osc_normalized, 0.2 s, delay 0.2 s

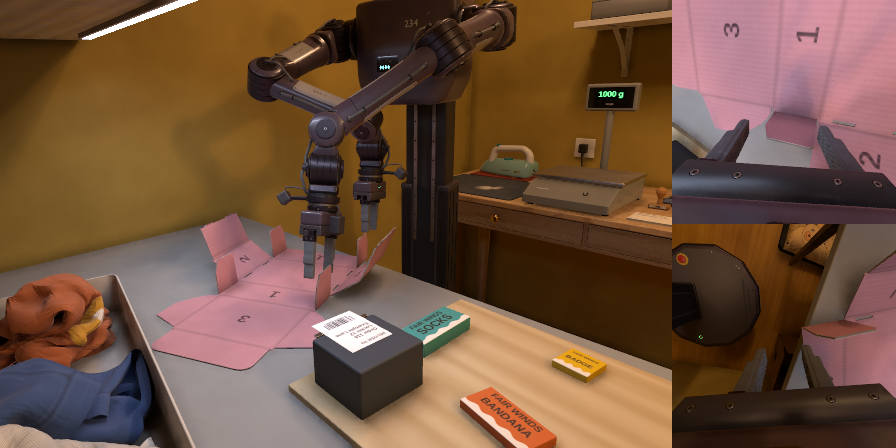R 282 -26 74, 17 2 -99, 98 7 17, 42. L 598 20 77, 26 4 -97, -95 -14 -26, 84. Base. Camera 1333 520 442, -81 -50 -29, -52 86 -4

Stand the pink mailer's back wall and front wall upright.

[0.010, 0.050, -0.053, 0.000, 0.000, 0.000, 0.23, -0.009, 0.036, -0.069, 0.001, 0.001, -0.007, -0.53, 0.000, 0.000, 0.000]
